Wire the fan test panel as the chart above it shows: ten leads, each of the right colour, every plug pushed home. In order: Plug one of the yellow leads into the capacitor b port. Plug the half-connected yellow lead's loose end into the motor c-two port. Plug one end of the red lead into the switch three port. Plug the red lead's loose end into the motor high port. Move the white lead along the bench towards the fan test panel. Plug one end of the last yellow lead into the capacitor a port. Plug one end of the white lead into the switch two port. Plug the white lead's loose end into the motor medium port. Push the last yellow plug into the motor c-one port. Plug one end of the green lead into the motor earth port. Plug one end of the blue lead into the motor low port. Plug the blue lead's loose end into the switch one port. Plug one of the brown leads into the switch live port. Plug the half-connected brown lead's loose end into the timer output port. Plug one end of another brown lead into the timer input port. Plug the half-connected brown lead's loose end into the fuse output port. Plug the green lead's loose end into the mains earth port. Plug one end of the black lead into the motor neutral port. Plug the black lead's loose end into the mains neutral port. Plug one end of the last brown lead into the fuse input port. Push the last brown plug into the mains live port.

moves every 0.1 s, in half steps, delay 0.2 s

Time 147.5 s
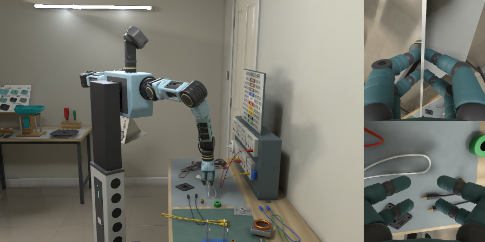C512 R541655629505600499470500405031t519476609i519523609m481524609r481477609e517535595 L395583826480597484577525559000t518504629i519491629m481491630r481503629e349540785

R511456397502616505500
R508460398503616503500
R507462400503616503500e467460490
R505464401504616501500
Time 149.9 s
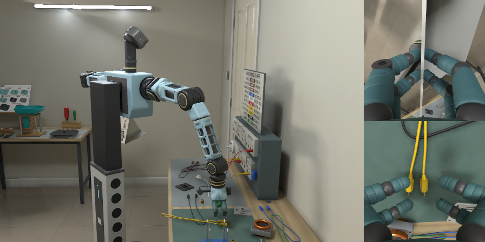C512 R548664568508600500501500600032t519476609i519524609m481524609r481476609e515543593 L395583825480597485577525559000t518504629i519491629m481491630r481503629e349540785

hold
Rt500511500i500488500m500488500r500512500
Rt500512500
Rt500501499i500498499m500498499r500502499
Rt500503498i500494497m500495497r500505497
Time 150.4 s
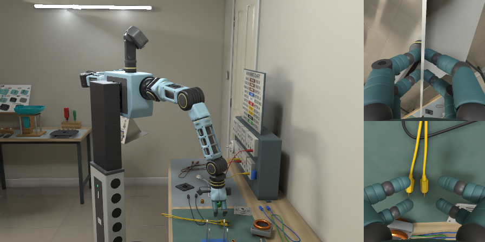C512 R548664568508600500501500600022t519481610i519519610m481519609r481481609e515543593 L395583825480597485577525559000t518504629i519491629m481491630r481503629e349540785

Rt500502499i500497499m500498499r500502499
Rt500507498i500493497m500493497r500507497
Rt500507497i500492496m500491496r500508496 Lt501482489i499532476m499538468r499466472
Rt500501501i500500501m500499502r500501502 Li499532476m499538468r499466472
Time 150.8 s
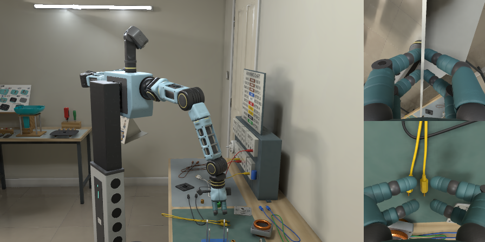C512 R548664568508600500501500600011t519486608i519513608m481514608r481487608e515543593 L395583825480597485577525559000t518504629i519491629m481491630r481503629e349540785

R496508499t500500501i500499501m500499501r500501501 Li499532476m499538468r499466472
R494520500500498500500t500498502i500504503m500504503r500497503 Li499532476m499538468r499466472
R492532499t500499501 Li499532476m499538468r499466472
R490542498
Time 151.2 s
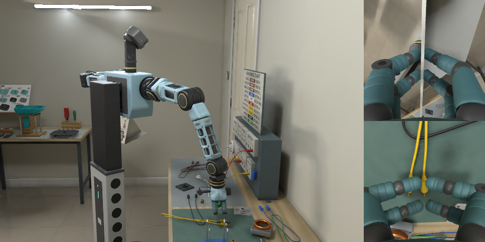C512 R547665568508600500501500600005t519489608i519510607m481510608r481490607e516544594 L395583825480597485577525559000t519504629i519491629m481491630r481503629e349540785

R492542499500498500500m500501501
R494536498r500499501
R497526501
R498514506
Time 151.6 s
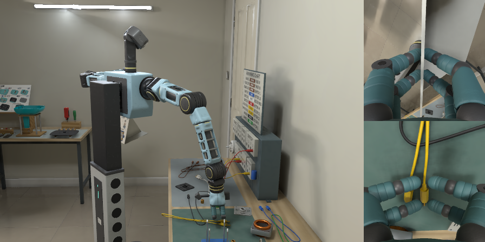C512 R546671568508600500500500600008t519488609i519512609m481512609r481489608e519550597 L395583825480597485577525559000t519504629i519491629m481491630r481503629e349540785

R498508512
R499502515
R499500515
hold
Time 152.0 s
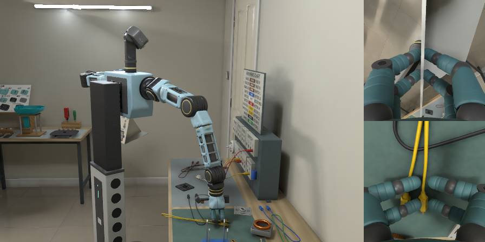C512 R546674569508600500499500600008t519488609i519512609m481512609r481488609e519552597 L395583825480597485577525559000t519504629i519491629m481491630r481503629e349540785

hold
hold
hold
hold
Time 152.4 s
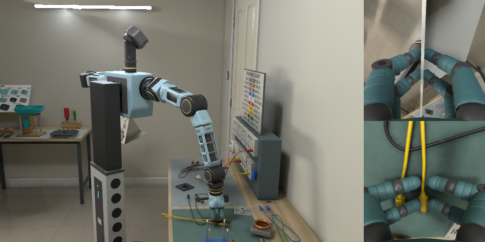C512 R546674571508600500499500600008t519488609i519512609m481512609r481488609e519551597 L395583825480597485577525559000t519504629i519491629m481491630r481503629e349540785

hold
hold
R498500499
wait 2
R498500499t500496500i500503500m500503500r500497500
hold
R498502499t500497500r500497500
R498506499
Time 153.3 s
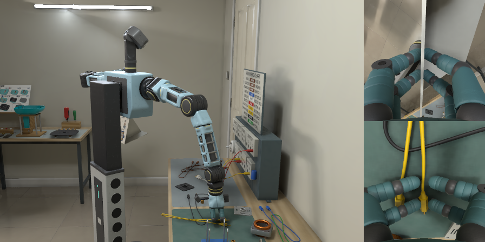C512 R546674571508600500499500600012t519485609i519514609m481514609r481486609e519551597 L395583825480597485577525559000t519504629i519491629m481491630r481503629e349540785

hold
R498506499
R501504498
Rt500505500i500495500m500495500r500505500
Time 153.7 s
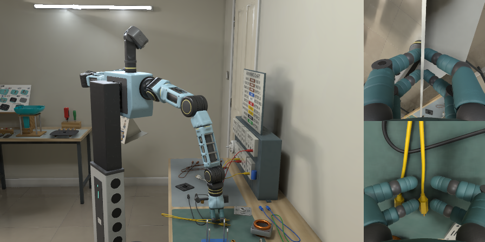C512 R546674571508600500499500600014t519485609i519515609m481515609r481485609e519552598 L395583825480597485577525559000t519504629i519491629m481491630r481503629e349540785

hold
R500502500m500495500r500505500
Rt500505501i500495501r500501500
Ri500496501m500500499
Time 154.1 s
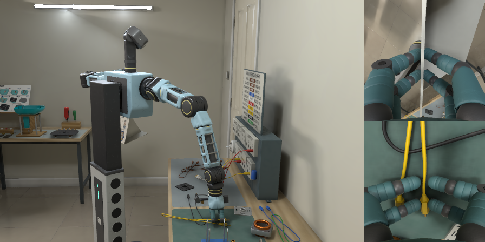C512 R546675571508600500499500600006t519489609i519511609m481512610r481488610e519552598 L395583826480597485577525559000t519504629i519491629m481491630r481503629e349540785

Rt500505500i500495500r500500499
Rt500505500i500495500
Rt500504500i500497500
Rt500502498i500496497m500496498r500505498
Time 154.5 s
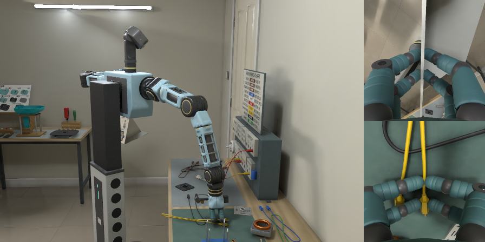C512 R546674570508600500499500600000t519493610i519508610m481512609r481488609e519552598 L395583826480597484577525559000t519504629i519491629m481491630r481503629e349540785

Rt500503497i500495496m500495497r500506497
R500504500500502500500m500495498
hold
hold
